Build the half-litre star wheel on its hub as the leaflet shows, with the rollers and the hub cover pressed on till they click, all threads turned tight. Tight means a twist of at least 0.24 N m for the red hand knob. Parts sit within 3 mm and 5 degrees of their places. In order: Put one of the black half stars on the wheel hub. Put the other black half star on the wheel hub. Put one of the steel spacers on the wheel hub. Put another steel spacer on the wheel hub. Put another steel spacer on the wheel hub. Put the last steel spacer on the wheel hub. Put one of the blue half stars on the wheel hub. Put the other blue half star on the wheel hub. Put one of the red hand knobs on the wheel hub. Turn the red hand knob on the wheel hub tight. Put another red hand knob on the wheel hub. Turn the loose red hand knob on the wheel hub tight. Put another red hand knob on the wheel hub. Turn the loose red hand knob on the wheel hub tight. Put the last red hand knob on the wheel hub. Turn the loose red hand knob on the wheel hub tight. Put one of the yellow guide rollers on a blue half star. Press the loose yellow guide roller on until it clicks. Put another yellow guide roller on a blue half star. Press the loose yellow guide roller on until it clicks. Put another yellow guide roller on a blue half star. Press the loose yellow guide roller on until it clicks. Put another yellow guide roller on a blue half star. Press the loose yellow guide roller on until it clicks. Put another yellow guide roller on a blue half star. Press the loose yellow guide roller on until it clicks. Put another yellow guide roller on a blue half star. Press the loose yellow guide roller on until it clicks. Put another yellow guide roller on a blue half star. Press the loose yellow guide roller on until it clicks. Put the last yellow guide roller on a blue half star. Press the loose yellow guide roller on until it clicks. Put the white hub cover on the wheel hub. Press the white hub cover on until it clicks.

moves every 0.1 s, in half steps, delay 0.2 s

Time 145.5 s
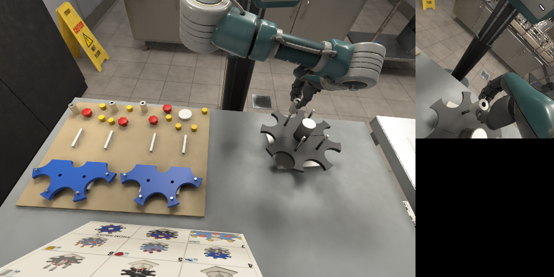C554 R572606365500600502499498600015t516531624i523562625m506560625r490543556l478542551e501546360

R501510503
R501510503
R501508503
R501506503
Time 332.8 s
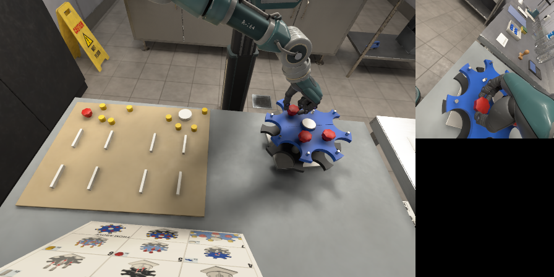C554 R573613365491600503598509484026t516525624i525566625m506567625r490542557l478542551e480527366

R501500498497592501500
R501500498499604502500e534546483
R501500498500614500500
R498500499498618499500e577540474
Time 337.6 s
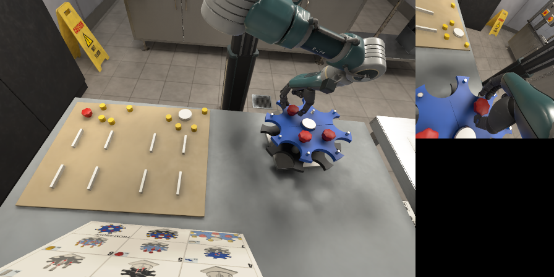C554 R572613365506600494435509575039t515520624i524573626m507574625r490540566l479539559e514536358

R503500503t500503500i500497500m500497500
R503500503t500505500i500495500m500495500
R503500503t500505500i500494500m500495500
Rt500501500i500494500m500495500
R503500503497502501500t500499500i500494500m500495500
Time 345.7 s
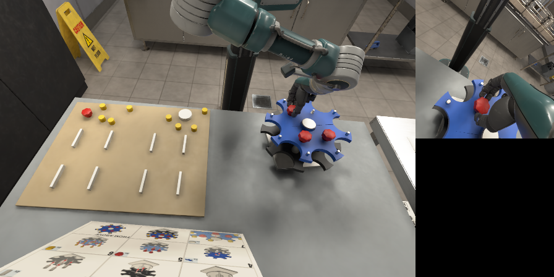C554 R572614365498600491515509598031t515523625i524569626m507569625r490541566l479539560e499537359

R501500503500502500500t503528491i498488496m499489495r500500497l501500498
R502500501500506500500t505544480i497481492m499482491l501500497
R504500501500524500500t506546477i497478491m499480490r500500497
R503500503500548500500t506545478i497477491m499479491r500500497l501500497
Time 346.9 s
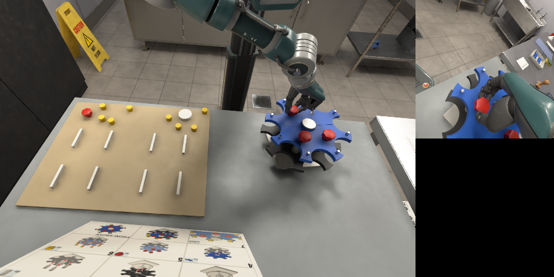C554 R572614365492600498596509528025t514526624i526565625m506567625r491541558l479540553e483528365

R503502499499564502500e472536506
R503502499500566500500e463570507
R501502496500570500500r500501499l500501499
R501502496497582501500
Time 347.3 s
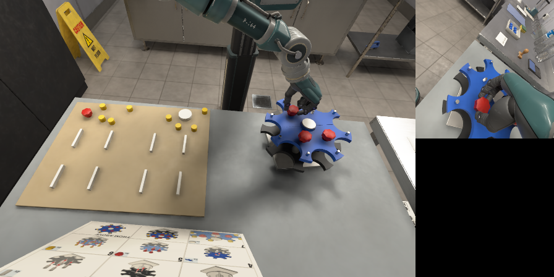C554 R573614365491600503598509483025t515526624i525565625m505567625r490542557l479541552e480525366

R501502496497596501500
R501500498497606501500
R501500498499612502500e559546475
R501500498499616502500
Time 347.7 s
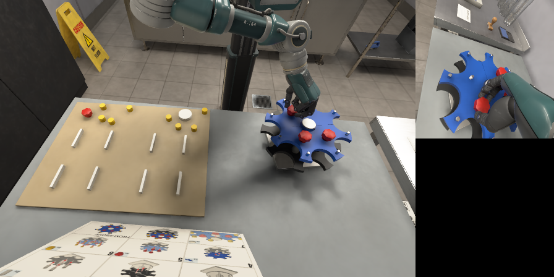C554 R573614365495600507571509430024t516526624i525565625m505566625r490543556l478542551e478538366

R499500497500616500500e586540477
R498500499499616502500
R497500501499616502500e593504480
R497500501499612502500e595462481
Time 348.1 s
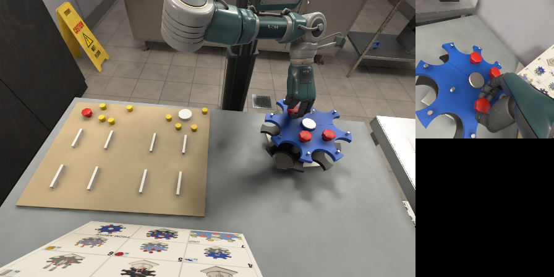C554 R573614365502600510499510400025t514526624i525564625m505566625r490543556l478542551e492547361

R497500503501606503500e585440485
R496498505501578503500t513545477i495480492m500477489e554460493
R493498506501540503500
Rt519544478i495482493m499475488
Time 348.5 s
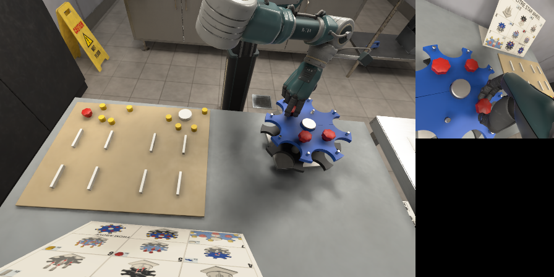C554 R573614364507600506431509428023t507527623i525562624m506569625r490543556l478542551e511543358

hold
Rt520545477
Rt519544478i496482492m498476489
Rt509523494i498491497m499488496e498490499
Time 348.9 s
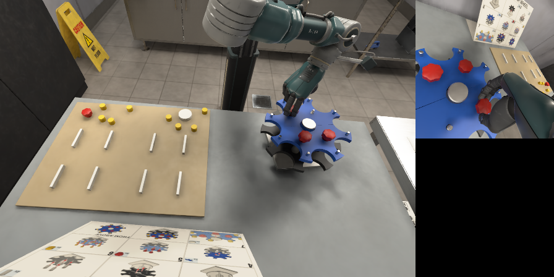C554 R573614364508600504425508434024t507527623i524562625m507569625r490543556l478542551e514541358

Rt498500500i500499500m499500500e504480500
R495496507t498499500i500501500m499501500
Rt499499499i499502500m500502500e503482499
R495488507t499500499i499502500m500502500
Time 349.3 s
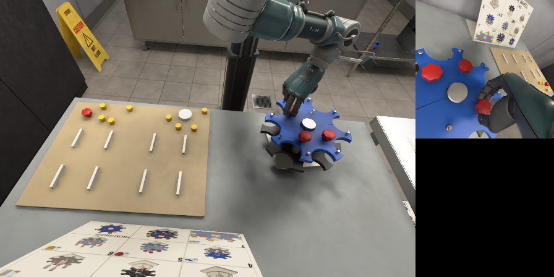C554 R573614364508600504425508434027t507524624i525563625m507570625r490543556l478542551e514539358

R499474504t499499499i499502499m500503500
R488462504502502501500t503492500i499509500m500508500r500498503l500499501e490456503
R467458507502506501500t506488501i499514500m499512500r500498506l500498505e476438506
R434468511500512500500t507491501m499509500r500498506l500499504e439452509
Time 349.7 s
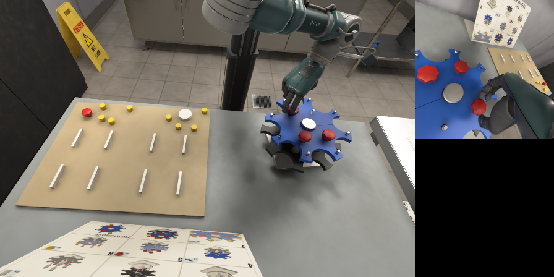C554 R572610364507600505424509435032t506523623i524567625m507573625r490542556l478542551e514536358

R396484514500518500500t505496501m499503500r500500503l500499503e403478514
R369500516500522500500m500498500r500500502l501498503
R360510519500524500500m500498500r500500502
R357518520501524503500t501501500l501499502
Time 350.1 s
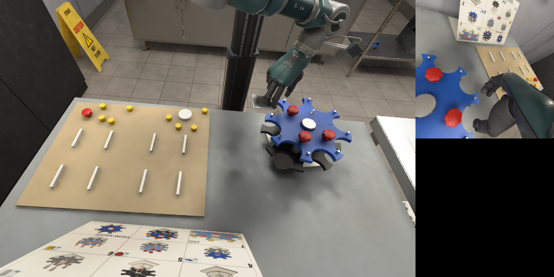C554 R556605366508600505419509443054t514512624i524580625m506582625r490540562l478540555e503526359

R360520519501524503500r500500502l500500501
R360522519499524502500r500500502l500501501
R358522518500524500500
R357522520500524500500l500501501
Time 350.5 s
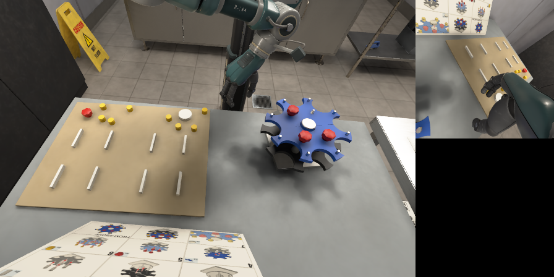C554 R526608370509600504410510458052t515513624i524580625m507581625r490540564l479538558e474529369

R359524521499524502500
R360524519499524502500l500500501
R360524519499524502500
R358526518499524502500
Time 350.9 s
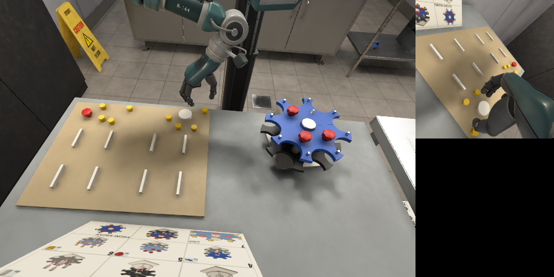C554 R496613374510600502404510473052t515513624i524580625m507581625r490540566l479539559e446534395

R357526520499524502500
R358526518500524500500
R358526518500524500500
R358526518499524502500
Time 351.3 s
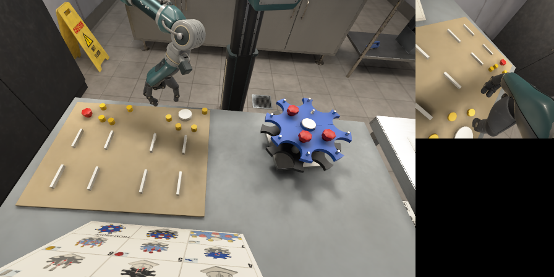C554 R467619377510600501401510490052t515513624i524580625m507581625r490540566l478539559e432541429

R359526516499524502500
R359526516499524502500
R359528516499526502500
R361528515499526502500e502504511
